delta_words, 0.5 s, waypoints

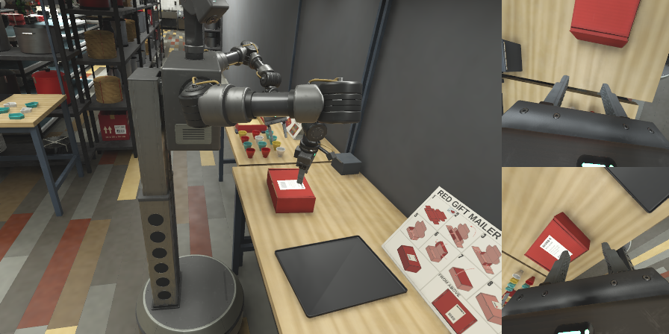R 229 555 971, -1 99 17, -40 15 -90, 60. L 179 590 1412, 28 93 -23, -96 26 -11, 60. Base. Camera 787, 3 48 88, 100 -6 0

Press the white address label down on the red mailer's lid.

done
